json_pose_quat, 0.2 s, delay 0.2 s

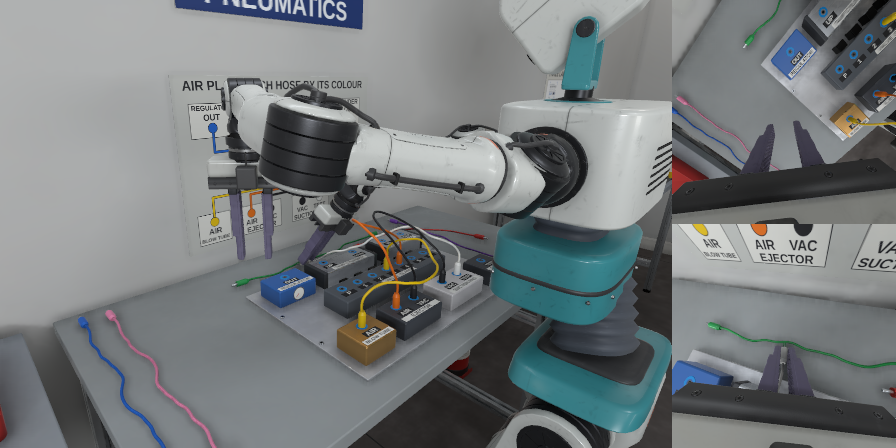R 595 153 17, 46 28 -84, 14 -96 -25, 13. L 419 421 171, -1 0 -100, -65 -76 1, 36. Base. Camera -167 799 462, 67 -66 -33, -70 -71 1
{"right": {"position": [0.595, 0.153, 0.017], "rotation": [0.138, -0.958, -0.037, -0.247], "gripper": 0.013}, "left": {"position": [0.419, 0.421, 0.171], "rotation": [0.002, 0.937, -0.350, -0.003], "gripper": 0.036}, "base": [0.000, 0.000, 0.000]}

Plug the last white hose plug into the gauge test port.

{"right": {"position": [0.589, 0.146, 0.043], "rotation": [0.134, -0.962, -0.027, -0.236], "gripper": 0.000}}
